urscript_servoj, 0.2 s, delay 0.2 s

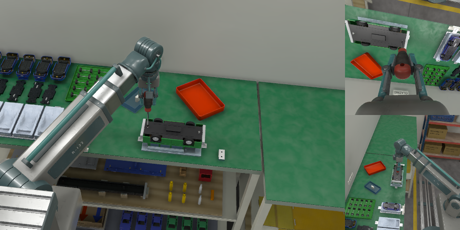R joints 34 107 49 49 0 -107 -46, 491 -298 230, 0 0 -100, -20 98 0, 28. Torso joints 599. Base. Camera -562 -425 1337, 67 2 -74, 9 -99 5
servoj([0.5930, 1.8762, 0.049, 0.049, -0.0022, -1.8755, -0.7955])
rq_move(180)
set_torso([0.599])
set_base([0.000, 0.000, 0.0000])

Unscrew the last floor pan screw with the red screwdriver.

servoj([0.5968, 1.8726, 0.049, 0.049, 0.0011, -1.8697, -1.9089])
rq_move(193)
